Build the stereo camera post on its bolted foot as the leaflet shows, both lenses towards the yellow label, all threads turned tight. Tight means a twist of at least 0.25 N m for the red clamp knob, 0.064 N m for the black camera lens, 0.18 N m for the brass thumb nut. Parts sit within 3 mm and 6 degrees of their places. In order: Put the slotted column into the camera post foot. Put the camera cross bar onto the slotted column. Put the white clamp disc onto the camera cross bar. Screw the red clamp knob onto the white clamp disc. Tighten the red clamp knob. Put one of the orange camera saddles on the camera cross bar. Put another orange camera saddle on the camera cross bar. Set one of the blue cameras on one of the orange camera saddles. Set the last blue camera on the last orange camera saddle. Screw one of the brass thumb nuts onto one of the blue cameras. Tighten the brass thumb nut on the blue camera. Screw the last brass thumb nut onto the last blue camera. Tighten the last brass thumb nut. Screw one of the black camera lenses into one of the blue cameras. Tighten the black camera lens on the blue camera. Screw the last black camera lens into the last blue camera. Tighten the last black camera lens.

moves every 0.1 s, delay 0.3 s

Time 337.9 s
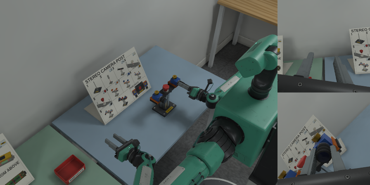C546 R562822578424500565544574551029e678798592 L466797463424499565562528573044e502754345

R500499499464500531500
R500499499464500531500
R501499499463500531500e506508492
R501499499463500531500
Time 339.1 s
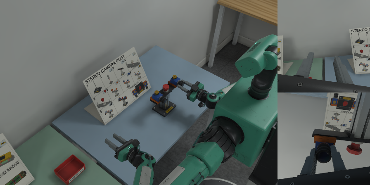C546 R561822578424500565436518425030e687809580 L466797462424499565562528573044e502754345

R501500499494500505500
hold
hold
R501499499500500500515
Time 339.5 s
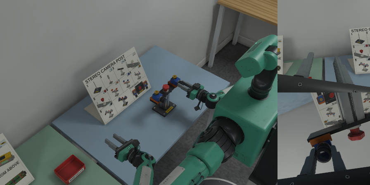C546 R561822578424501565436481425030e689811577 L466797462424499565562528573044e502754345

hold
R501499500
hold
hold
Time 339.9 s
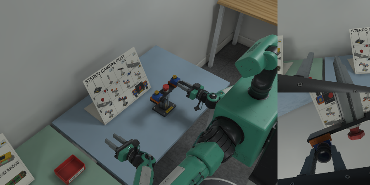C546 R561822578424501565436481425044e689812577 L466797462424499565562528573044e502754345

hold
R502499500
R505499497
R508499494
R513498490e507496500
R517495486
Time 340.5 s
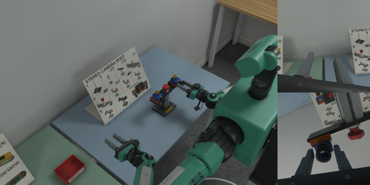C546 R562822578424501565436481426044e689811577 L466797462424499565562528573044e502754345

R519488485
R519481484
R519477485
R518477486
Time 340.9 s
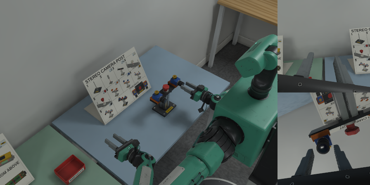C546 R569820572424501565436481425044e694810576 L466797462424499565562528573044e502754345

R514482489
R511489492e504496502
R506495496500500501500
R502498498
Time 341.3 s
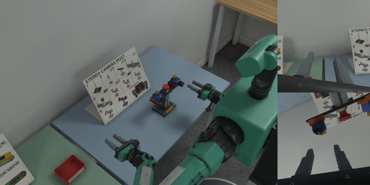C546 R576811566424501565436481426044e698807576 L466797462424499565562528573044e502754345

hold
hold
hold
hold
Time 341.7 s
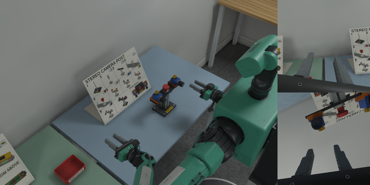C546 R577809565424500565436480426044e698806576 L466797463424499565562528573044e502754345

hold
hold
hold
hold
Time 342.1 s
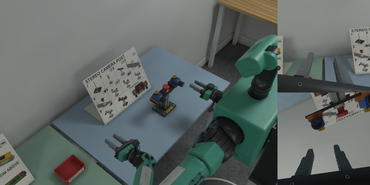C546 R577809565424500565436480426044e698806576 L466797462424499565562528573044e502754345

hold
hold
hold
hold
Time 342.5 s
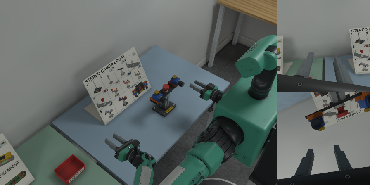C546 R577809565424500565436480426044e698806576 L466797462424499565562528573044e502754345

done
